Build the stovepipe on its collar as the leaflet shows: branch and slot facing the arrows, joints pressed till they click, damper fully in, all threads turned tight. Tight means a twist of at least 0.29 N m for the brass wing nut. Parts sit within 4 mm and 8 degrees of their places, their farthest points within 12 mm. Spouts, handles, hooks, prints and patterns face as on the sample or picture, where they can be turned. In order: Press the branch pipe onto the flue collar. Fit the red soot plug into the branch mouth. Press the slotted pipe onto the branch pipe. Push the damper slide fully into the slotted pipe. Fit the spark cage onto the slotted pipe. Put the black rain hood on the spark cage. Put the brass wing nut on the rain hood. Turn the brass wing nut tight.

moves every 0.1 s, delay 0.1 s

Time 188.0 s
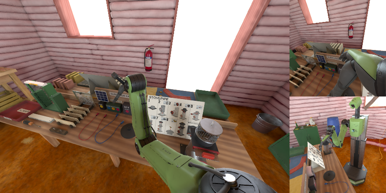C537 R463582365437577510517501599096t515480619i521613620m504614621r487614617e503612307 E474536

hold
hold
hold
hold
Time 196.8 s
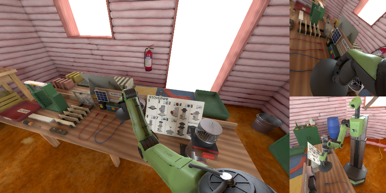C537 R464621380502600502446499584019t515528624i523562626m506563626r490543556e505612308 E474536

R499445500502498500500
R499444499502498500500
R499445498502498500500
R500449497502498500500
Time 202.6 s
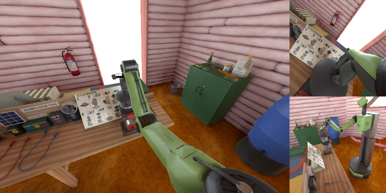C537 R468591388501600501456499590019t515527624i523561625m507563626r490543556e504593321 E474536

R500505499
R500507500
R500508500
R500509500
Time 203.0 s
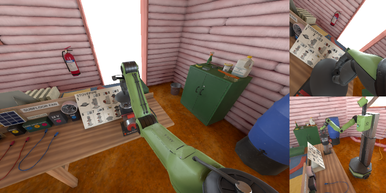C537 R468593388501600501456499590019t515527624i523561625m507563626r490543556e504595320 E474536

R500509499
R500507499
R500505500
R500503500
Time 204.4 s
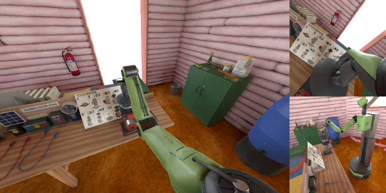C537 R468597388501600501456499590027t515524624i523565625m506567625r490543556e504597319 E474536

R500499499t500497500i500506500m500505500r500499505
R500496499r500499506
R499491500r500499505
R499484501r500499504
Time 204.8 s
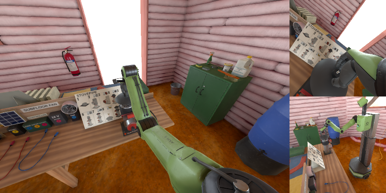C537 R467595388501600501456499590038t515520624i524573626m506573626r490541564e504596319 E474536

R500479500
R500477500
R500477500
R500482500
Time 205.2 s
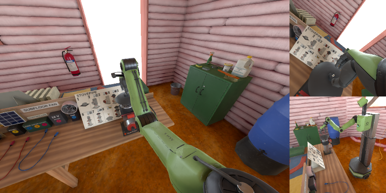C537 R467586388500600501456499590038t515520624i524573626m506573626r490540566e503590322 E474536

R500489499
R500495500
R500498500
hold
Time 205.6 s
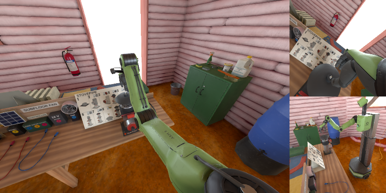C537 R467583388501600501456499590038t515520624i524573626m506573626r490540566e503588323 E474536

hold
B500500504
B498500517
B496500535
R498500499 B495500551
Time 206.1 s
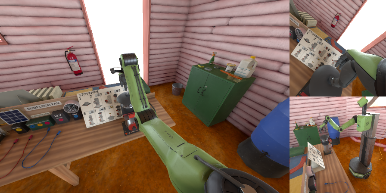C537 R467583388500600501456499590038t515520624i524573626m506573626r490540566e502588322 E474536

R497500499 B494500561
R498500500 B493500567
B493500567
B494500561
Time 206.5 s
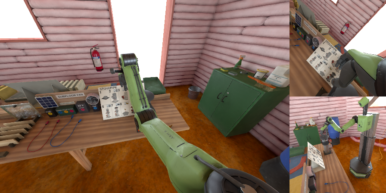C537 R467583388500600501456499590038t515520624i524573626m506573626r490540566e505588323 E474536

B495500549
B496500534
R501500500 B498500516
R502500500
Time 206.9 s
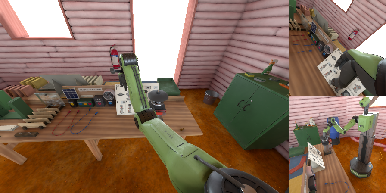C537 R467583388501600501456499590038t515520624i524573626m506573626r490540566e503588323 E474536

hold
hold
hold
hold
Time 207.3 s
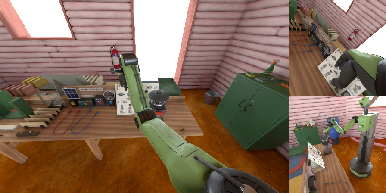C537 R467583388501600501456499590038t515520624i524573626m506573626r490540566e503588322 E474536

E494502
E474512
E446526
R500500500 E425536
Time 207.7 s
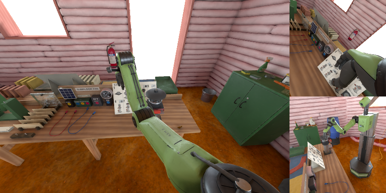C539 R454582385500600501448499586038t515520624i524573626m506573626r490540566e494587322 E469538

E424537
E446526
hold
hold
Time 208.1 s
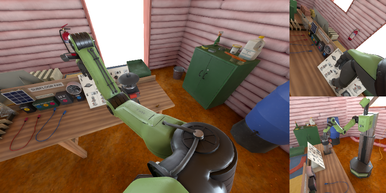C546 R415580368500600501428499569038t515520624i524573626m506573626r490540566e470584319 E454546

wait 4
Rt500501500
Rt500498501i500504501m500497498
Rt500488502i498514502m499483488
Rt500477501i496525500m499475472
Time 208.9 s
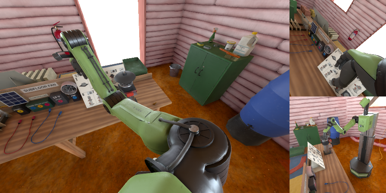C547 R413579367500600501427499568040t515519625i524576626m506571624r490540566e469584318 E454546

Rt500473498i493526497m500476457
Rt500480497i494518496m501488464
hold
Rm500500493
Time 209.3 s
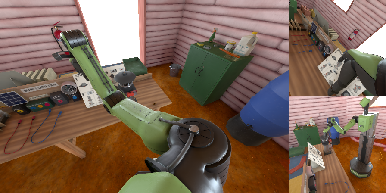C547 R413579367500600501427499568069t515490624i516605624m506544578r490540566e469584318 E454546

hold
Ri499500500
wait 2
R505498504500503501500t500508501i500490502
R512496510500506502500t500516501i500482502
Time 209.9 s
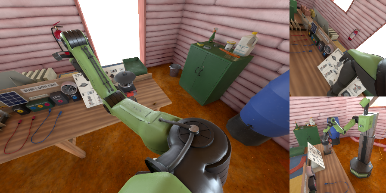C547 R413579367500600501427499568072t515488623i515606624m506544575r490540566e469584318 E454546

R522494518500511503500t500515501i500484501
R530493525500515504500t500512500i500489500
R538492529501518505500t500506500m500500499
R543492530501520506500t501521499i501480499m500500497r500500498
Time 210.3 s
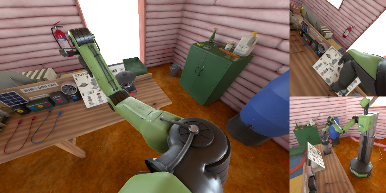C547 R423577376495600502441496581044t515506624i515586625m506544575r490540566e476585325 E454546

R546494529501521505500t500507500i500494500m500500499r500500501
R547497528501521505500t501521497i502481497m500500498r500500498
R549500526501521504500t499492500i499509500m500500502r500500501
R550502523501521504500r500500501
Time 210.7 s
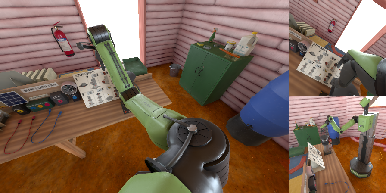C547 R442575388488599506469491594018t516524623i516570624m506544572r490540564e489588332 E454546

R551504521501521504500t500487501
R551506519502521503500t500495500
R551509517502520502500i500501500
R551513515502520502500
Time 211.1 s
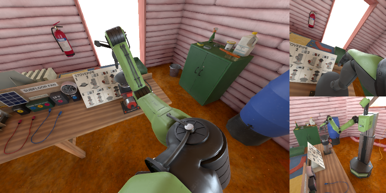C547 R463577397485598512499488599038t515511624i515583625m506544575r490540566e505592337 E454546

R550516513502521502500
R549519511502521502500
R548523509503520501500
R546527507503519500500
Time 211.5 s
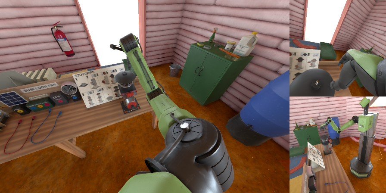C547 R481583402486597519526486596038t515510624i515583625m506544575r490540566e518595337 E454546

R542532505503518500500
R538535504503517500500
R534540502503515501500
R531543500503514501500
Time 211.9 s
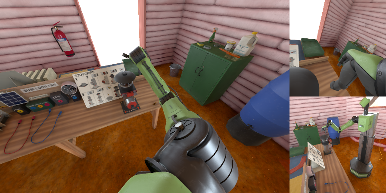C547 R501598405492596527553481583038t515510624i515583625m506544575r490540566e540602333 E454546

R527546498502512501500
R523547496502510502500
R520549494501509502500
R519549492500508503500
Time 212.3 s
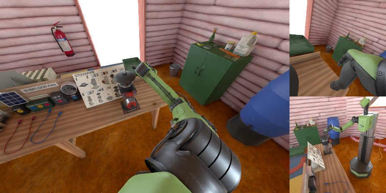C547 R512618404494595531566480572038t515510624i515583625m506544575r490540566e552607325 E454546

R518549489500508503500
R517549487500507504500
R516549486499506504500
R516548484499506504500
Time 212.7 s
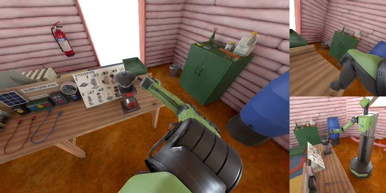C547 R520639399493594532575484565038t515510624i515583625m506544575r490540566e560611318 E454546

R515544484499506504500
R513538484499505504500
R510528487499504503500
R507518491
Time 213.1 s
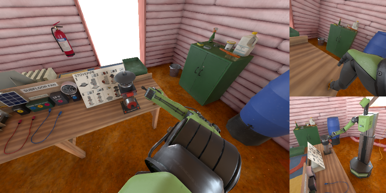C547 R526656393490594531580489559038t515510624i515583625m506544575r490540566e565614311 E454546

R503509496499501500500
hold
hold
hold
